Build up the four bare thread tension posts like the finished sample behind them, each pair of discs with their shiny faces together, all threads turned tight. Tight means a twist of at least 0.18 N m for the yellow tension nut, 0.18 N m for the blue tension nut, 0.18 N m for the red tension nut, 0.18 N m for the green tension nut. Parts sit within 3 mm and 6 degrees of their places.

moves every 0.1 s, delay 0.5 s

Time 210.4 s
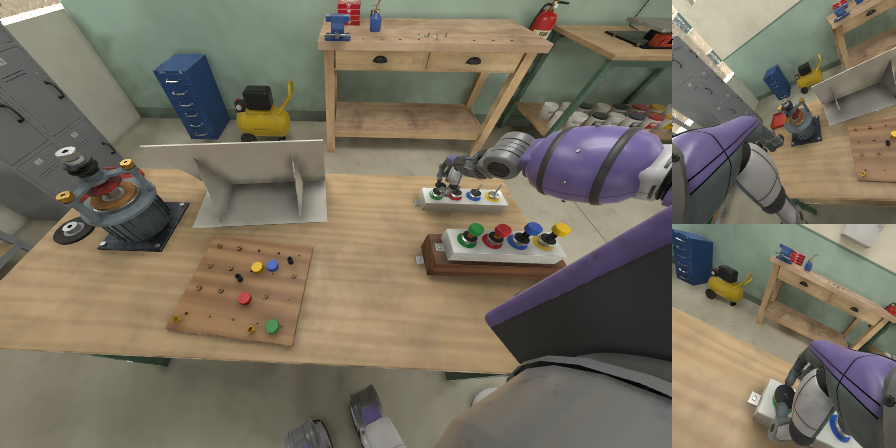C553 R576614369483599503513500599014t518526607i517567608m506543569r490541561e611535282 L382533252500600500540500408096t515512623i521394624m504394625r488393622e397504158 E476553

R548502504
R541503503500501500500i501496499m500501498r500500498
R529506502m500501498
R515507501m500501498r500501498
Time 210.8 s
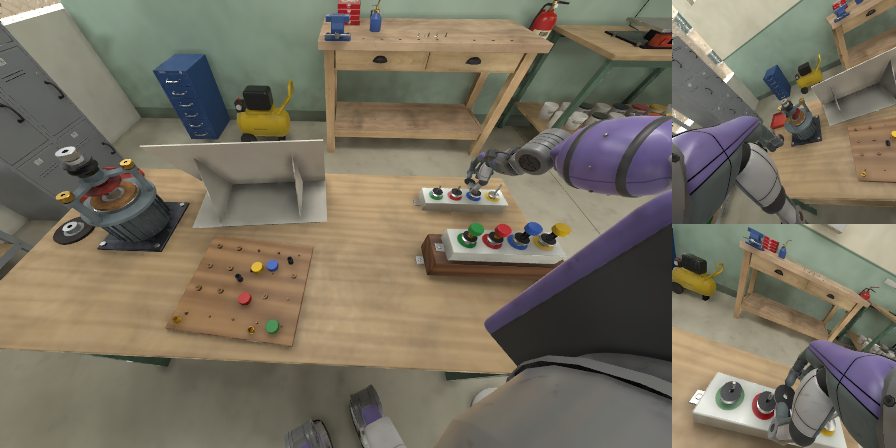C553 R599614372484599505527500596014t518526607i517567608m506543569r490541561e611530282 L382533252500600500540500408096t515512623i521394624m504394625r488393622e397504158 E476553

R506505500t501504499m500500498
Rt501503499i500497499m500500499
Rm500499501r500499501
Rm500499502r500499502
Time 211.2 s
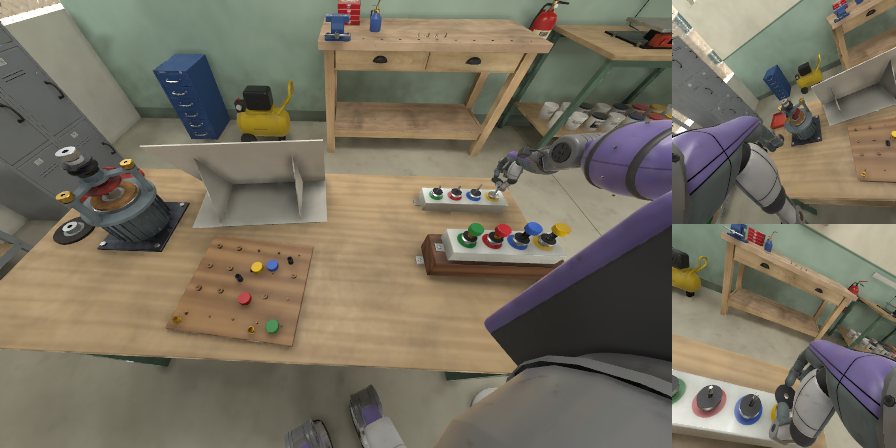C553 R620615374484599505531500595014t517527606i517568608m506544567r490542560e611536282 L382533252500600500540500408096t515512623i521394624m504394625r488393622e397504158 E476553

hold
R499501500m500500502
R499502500
R500503500
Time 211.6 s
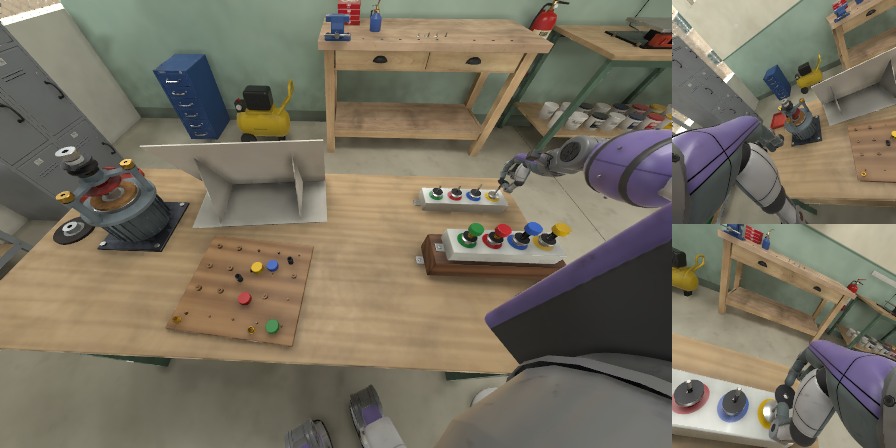C553 R624617374484599505531500595015t517527606i517568608m506545565r490542558e610540282 L382533252500600500540500408096t515512623i521394624m504394625r488393622e397504158 E476553

R500503500
R500503501
R500503501
R500503500
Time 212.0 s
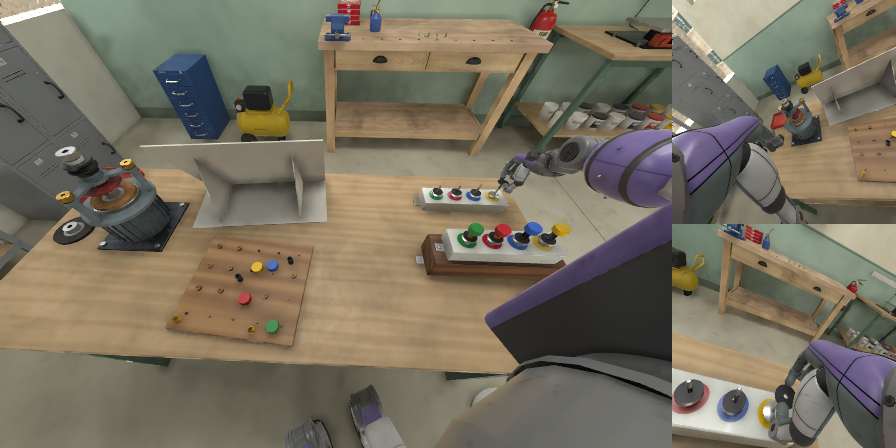C553 R624617374484599505531500595014t517526606i517568608m506544567r490541560e610540282 L382533252500600500540500408096t515512623i521394624m504394625r488393622e397504158 E476553

R500503499
R500504500
R500505500
R500506500
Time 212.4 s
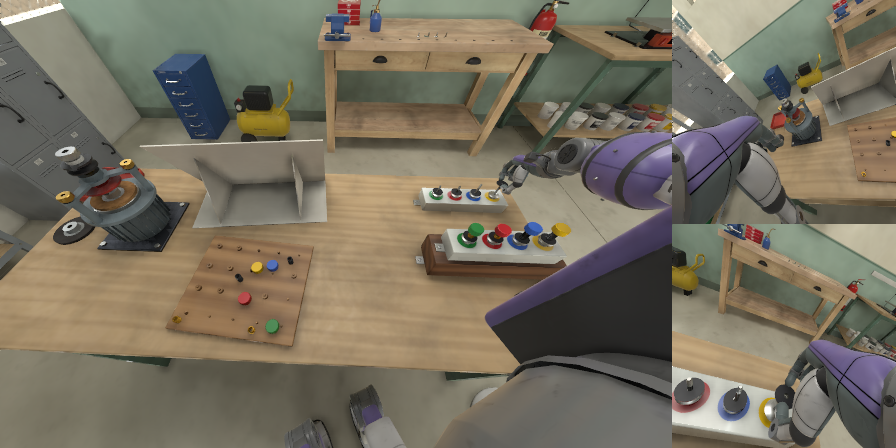C553 R624618374484599505531500595014t517526606i517568608m506544568r490541560e610542282 L382533252500600500540500408096t515512623i521394624m504394625r488393622e397504158 E476553

R500506500
R500506500
R500505500
R500505500
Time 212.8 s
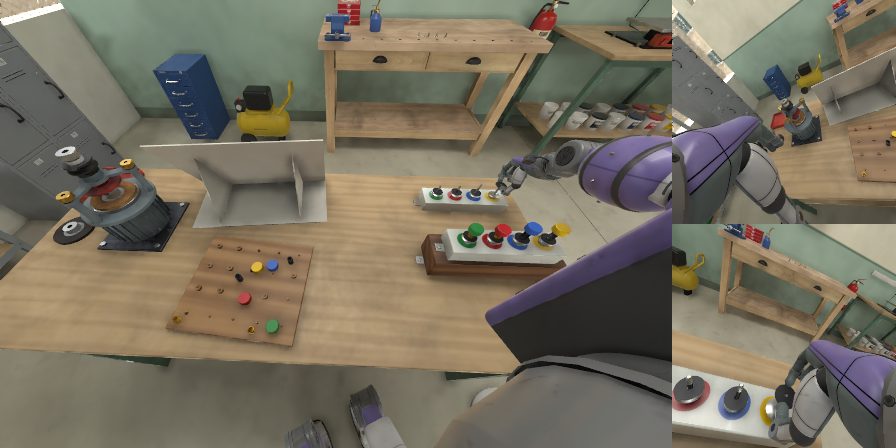C553 R623620374484599505531500595014t517526606i517568608m506544568r490541560e609543282 L382533252500600500540500408096t515512623i521394624m504394625r488393622e397504158 E476553

R500506500
R500506500
R500505500
R500506500
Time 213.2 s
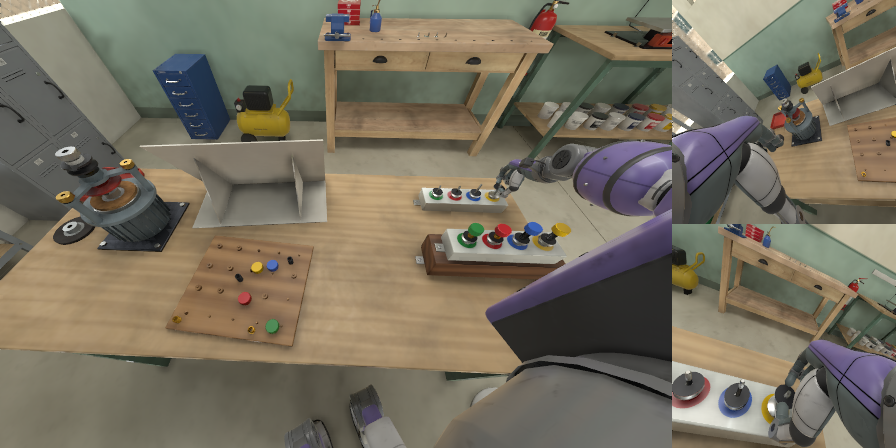C553 R624622374484599505531500595014t517526606i517568608m506544568r490541560e608546282 L382533252500600500540500408096t515512623i521394624m504394625r488393622e397504158 E476553

R500506500
R500504500
R500503500
R500503500
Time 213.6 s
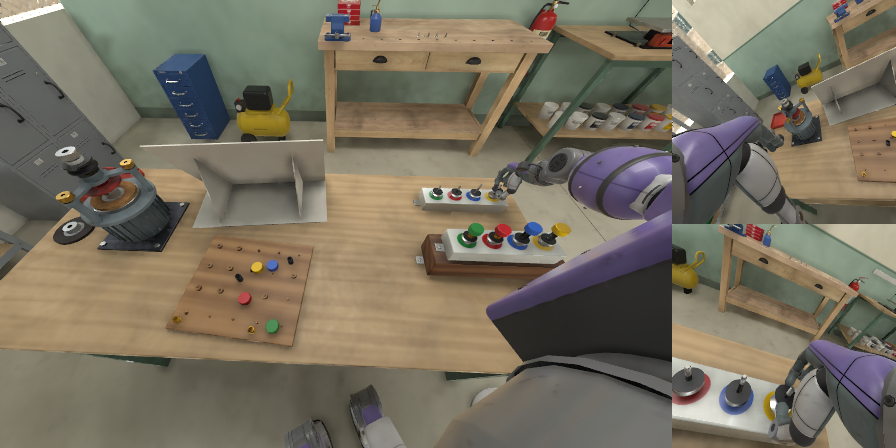C553 R623625374484599505531500595014t517526606i517568608m506544568r490541560e607548282 L382533252500600500540500408096t515512623i521394624m504394625r488393622e397504158 E476553

R500502500
R500501500
hold
hold
